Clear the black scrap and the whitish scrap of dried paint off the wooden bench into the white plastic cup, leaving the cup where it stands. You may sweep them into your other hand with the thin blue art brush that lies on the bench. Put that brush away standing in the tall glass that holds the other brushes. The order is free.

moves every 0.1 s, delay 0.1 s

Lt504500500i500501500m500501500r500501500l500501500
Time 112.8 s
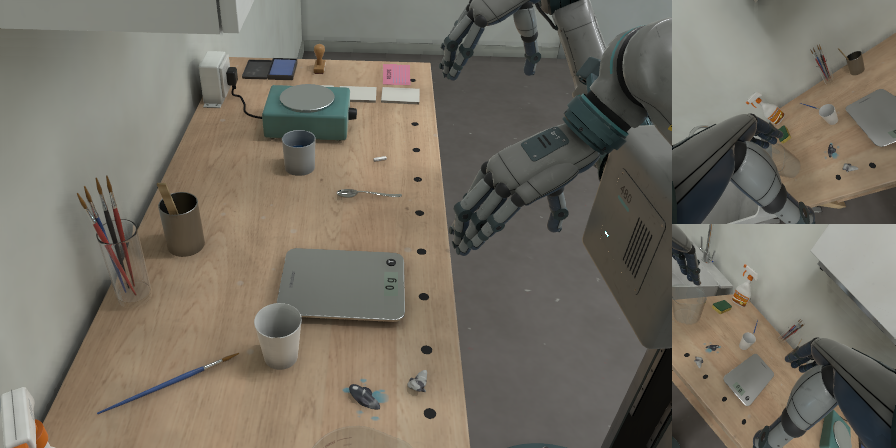C539 R554598458499600500401499485093t515490622i521603619m504605623r487605619l472601598e599594536 L547613389500600500599500515093t515510622i521397619m504395623r487394619l472398598e614607328

Lt519486499i500512503m500512501r499500499l500508504
Lt519485502i500515504m500516502r499512503l496508504
Lt517469502i502506502m499513502r497516504l495509504
Lt509468500i502506501m499511501r497516503l495506503
Lt505469498i501509501m499511500r498516502l495507503
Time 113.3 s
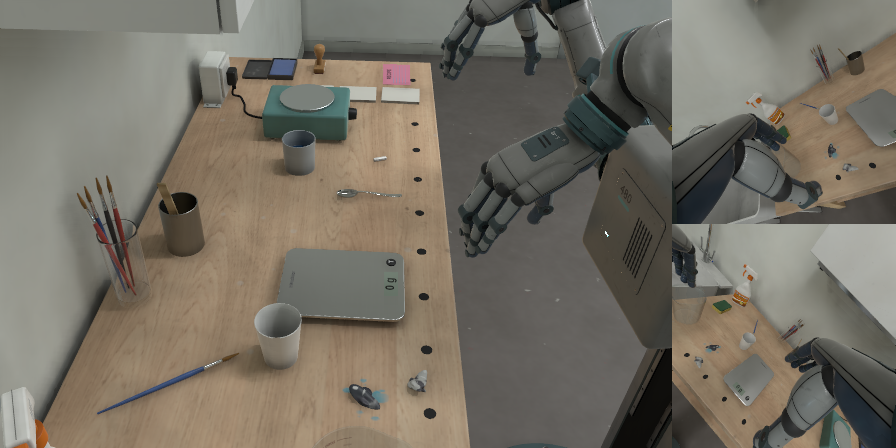C539 R554598458499600500401499485093t515490622i521603619m504605623r487605619l472601598e599594536 L547614389500600500599500515064t536488624i522408622m503410625r485407622l468408603e614607328

Li500509501m500511500r500516501l495507502
Lt501489498i500506501m500511500r501516500l497509502
Lt500493498i500506501m500510500r502515499l499508502
Lt500494498i500506501m500510500r502515498
Lt500493497i499509500m501510499r502515497l501505501
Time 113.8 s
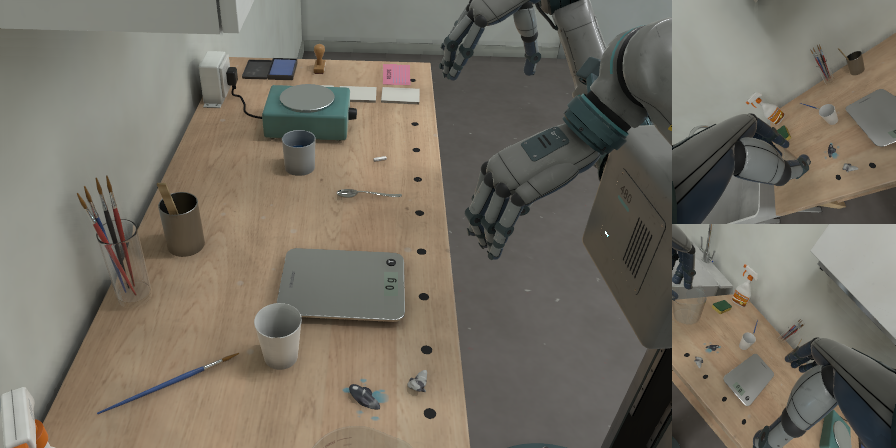C539 R554598458499600500401499485093t515490622i521603619m504605623r487605619l472601598e599594536 L547614389500600500599500515020t539459621i523421624m503428625r486433623l463420607e614607328

Lt500494497i499510500m501511499r502513496l503506501
Lt500495497i499510499m501510498r501509497l503507501
Li499508499r501506497
Rt500498500i500502499 Li500508499m500503499r501505497l502505501
Rt500491498i500510495m500506497r500503499 Li500506499l503506500
